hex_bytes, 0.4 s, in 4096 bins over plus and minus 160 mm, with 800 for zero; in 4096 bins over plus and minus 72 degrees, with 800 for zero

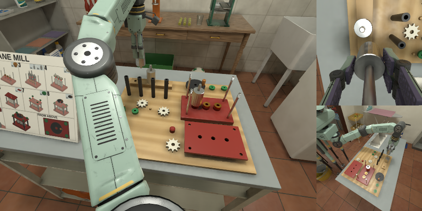R -81 292 629, 0 100 1, -13 1 -99, 43. Base. Head -10 45. Camera 494, 0 70 71, 100 0 0

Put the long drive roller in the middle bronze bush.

C089CF657800800800BA1800800800800800
